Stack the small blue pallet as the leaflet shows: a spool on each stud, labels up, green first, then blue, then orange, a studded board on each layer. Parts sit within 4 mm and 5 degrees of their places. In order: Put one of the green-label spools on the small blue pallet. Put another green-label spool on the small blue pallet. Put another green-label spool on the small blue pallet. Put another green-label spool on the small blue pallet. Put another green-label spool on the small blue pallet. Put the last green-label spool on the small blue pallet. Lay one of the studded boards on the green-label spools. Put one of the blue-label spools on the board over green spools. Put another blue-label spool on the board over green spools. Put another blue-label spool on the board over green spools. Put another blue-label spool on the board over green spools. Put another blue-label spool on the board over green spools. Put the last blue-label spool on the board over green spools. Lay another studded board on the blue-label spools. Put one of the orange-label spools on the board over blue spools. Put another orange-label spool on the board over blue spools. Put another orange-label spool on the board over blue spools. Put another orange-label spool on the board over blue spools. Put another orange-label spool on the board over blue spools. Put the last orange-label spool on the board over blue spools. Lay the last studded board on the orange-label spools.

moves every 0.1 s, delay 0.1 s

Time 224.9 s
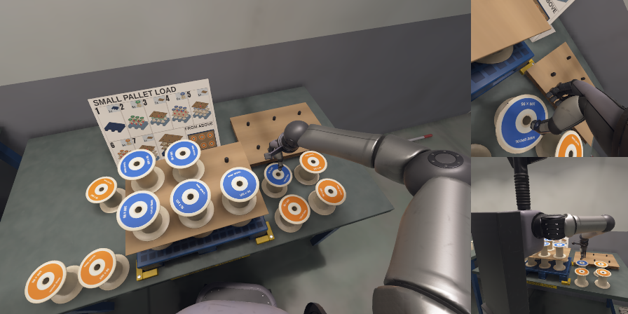C555 R536656353510596474472528592051t513507604i518570605m503571605r489572602e582573292

R499517500
R499524499
R499525499
R499521499
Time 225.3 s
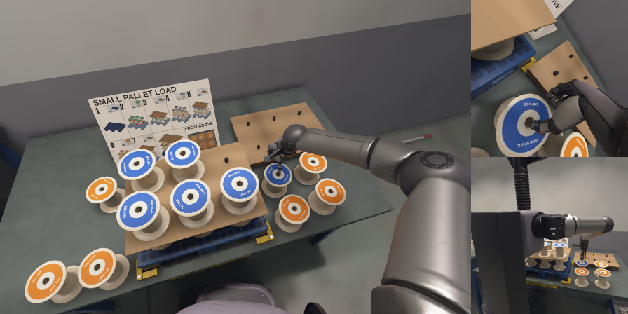C555 R536661354510596474472528592051t513507604i518570605m503571605r489572602e581576293

R499516499
hold
R499503499
hold
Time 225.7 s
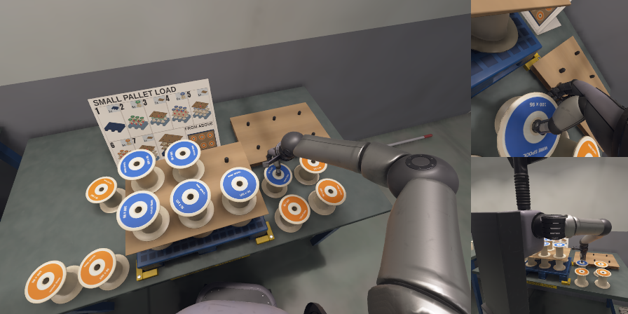C555 R536667353510596474472528592051t513507604i518570605m503571605r489572602e579579293

hold
hold
Rt500505500i500494500m500495500r500495500
R499499500500501500500
Rt500505500m500495500r500495500
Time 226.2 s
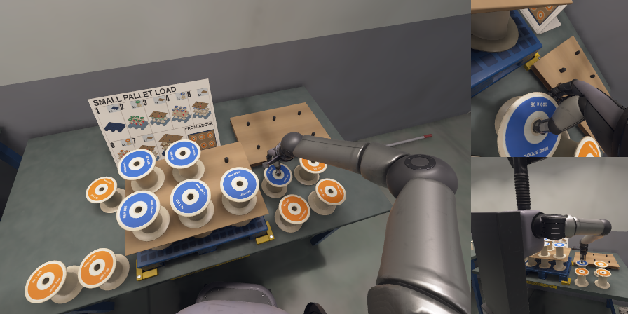C555 R536667353510596474472528592047t513509604i518568605m503569605r489569602e579579294

Rt500499500i500495500m500495500r500495500
Rm500495500r500495500
Ri500496500m500495500r500495500
Ri500496500m500495500r500495500
